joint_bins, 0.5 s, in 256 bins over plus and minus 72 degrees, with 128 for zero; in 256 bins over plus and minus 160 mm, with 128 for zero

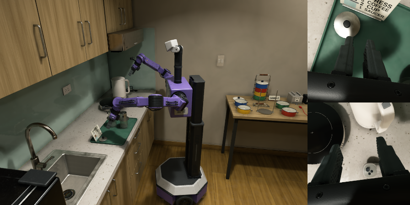R joints 163 92 54 112 36 121 -4, 461 -495 1133, 53 -22 -82, -38 -92 0, 55. L joints 123 47 51 100 70 64 33, 612 240 930, 46 0 -89, -4 -100 -2, 20. Torso joints 685. Base. Camera 325 1631 1705, -4 -92 -39, -100 5 -2

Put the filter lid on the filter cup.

128 128 128 128 128 128 128 150 126 130 127 128 122 124 136 53 128 128 128 128
